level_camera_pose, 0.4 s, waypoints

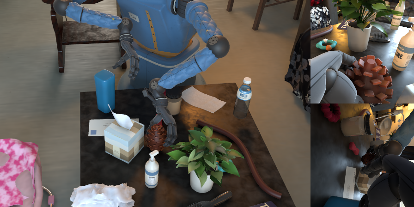R -108 1092 1533, -44 73 -52, 76 0 -65, 96, tips 17 -13 121, 29 102 125, 6 107 125, -18 107 121. L 49 1177 1189, -37 76 -54, -82 0 57, 73, tips 17 0 123, 27 -89 125, 6 -91 125, -16 -84 121. Camera 1692, 2 64 77, 100 -3 0
R473773633456573448576500435096t500500500i500500500m500500500r500500500 L512794547463576446418500557073t500500500i500500500m500500500r500500500

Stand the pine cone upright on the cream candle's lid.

Ri500503498r500499500 L512794547463575446418500557056t500488501i500504500m500503500
